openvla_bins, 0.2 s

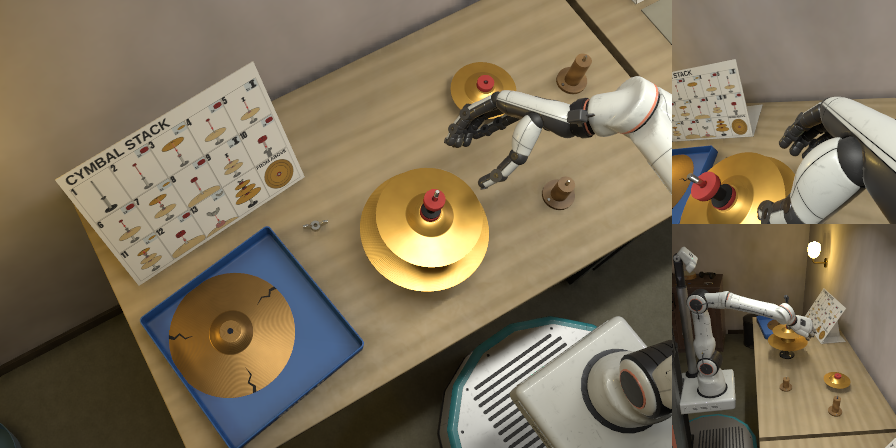R 247 -119 1208, -59 63 50, -45 -77 45, 83, tips 22 15 177, 30 120 178, 6 119 178, -18 120 173, -39 126 155. Camera 1335, 0 -35 -94

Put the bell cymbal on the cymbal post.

140 117 143 113 137 150 119 128 134 128 128 121 128 128 122 128 128 122 128 128 121 128
